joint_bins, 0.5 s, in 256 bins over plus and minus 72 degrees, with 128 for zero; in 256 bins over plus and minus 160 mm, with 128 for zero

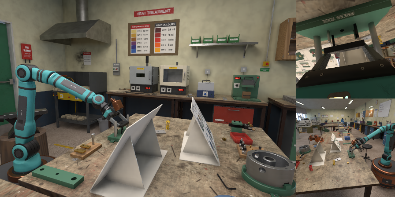R joints 6 3 112 -47 16 54, 825 -128 90, 77 -28 -57, 35 94 0, 100. Base. Camera 996 -1228 445, 0 99 -17, 100 0 2

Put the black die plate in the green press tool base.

128 129 130 121 127 135 208 128 128 128
